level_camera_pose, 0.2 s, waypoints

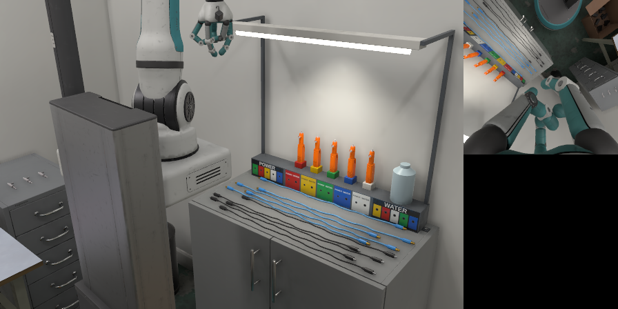R -54 278 1463, 0 100 0, -70 0 72, 39, tips 0 28 100, 13 -4 147, 16 22 108, -16 22 108, -13 -4 146. Base. Camera 875, -1 39 92, 100 3 0
R487569616500600500430500572039t500500500i500500500m500500500r500500500l500500500 B500500500

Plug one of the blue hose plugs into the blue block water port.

R487570616500600500430500572039i499500499 B529510500
